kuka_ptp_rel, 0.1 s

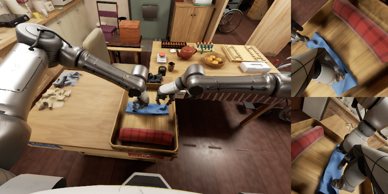R joints 67 56 -81 121 80 -40 -8, 530 -71 101, 0 0 -100, 8 100 0, 17, tips 15 27 135, 17 74 135, 7 47 80, -11 43 71. L joints 86 39 -103 114 79 -62 -1, 526 99 60, 5 60 -79, 7 79 61, 0, tips 19 -51 133, 17 -64 134, 7 -49 68, -11 -47 60. Torso joints 745. Base. Camera 133 4 638, 63 4 -78, 7 -100 0

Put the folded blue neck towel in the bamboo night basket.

R: GRIP(17.0)
L: PTP_REL {A1 0.07, A2 -0.06, A3 -0.04, A4 0.04, A5 -0.09, A6 -0.10, A7 0.06}
